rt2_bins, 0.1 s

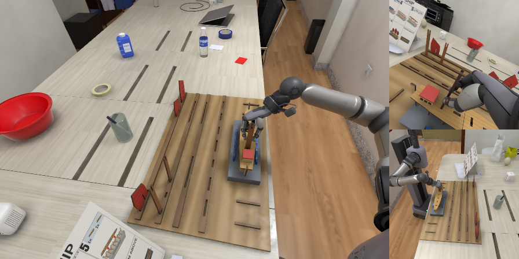R 417 -289 171, -9 43 -90, 98 18 -1, 6, tips 13 26 105, 13 51 105, 5 38 53, -8 37 47. Base. Camera 353 199 711, 34 -60 -73, -89 -45 -5

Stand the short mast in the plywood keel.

0 128 128 126 128 128 128 255 128 128 128 128 128 128 128 128 128 128 128 128 128 128 128
